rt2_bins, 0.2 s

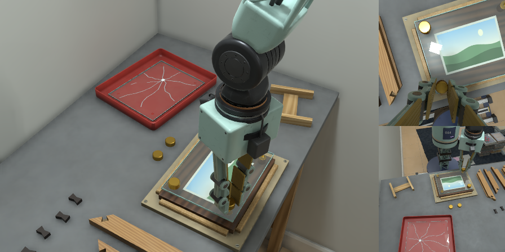R 655 -40 91, 0 0 -100, -41 -91 0, 24. Camera 456 507 808, 35 -65 -68, -87 -49 2

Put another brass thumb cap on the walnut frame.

0 127 129 126 127 128 129 254
